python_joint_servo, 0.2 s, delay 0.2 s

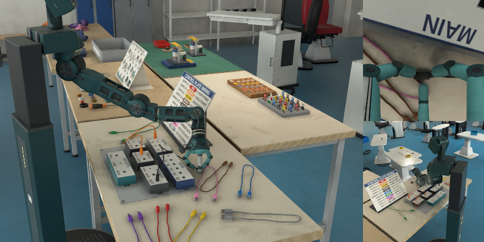R joints 45 56 35 -39 -82 -102, 442 -461 830, 0 0 -100, 52 86 0, 31, tips 0 -23 136, 21 12 137, -21 12 137. Torso joints 618. Base. Camera -607 -1788 1744, 54 75 -37, 81 -58 0
arm.servo_j([0.787, 0.976, 0.614, -0.683, -1.430, -1.774])
arm.gripper.move(0.031)
arm.move_thumb(0.000, -0.023, 0.136)
arm.move_index(0.021, 0.012, 0.137)
arm.move_middle(-0.021, 0.012, 0.137)
torso.move(0.618)
base.move(0.000, 0.000, 0.000)

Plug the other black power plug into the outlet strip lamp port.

arm.servo_j([0.786, 0.995, 0.528, -0.689, -1.383, -1.726])
arm.gripper.move(0.020)
arm.move_thumb(0.000, -0.017, 0.137)
arm.move_index(0.016, 0.009, 0.137)
arm.move_middle(-0.016, 0.009, 0.137)
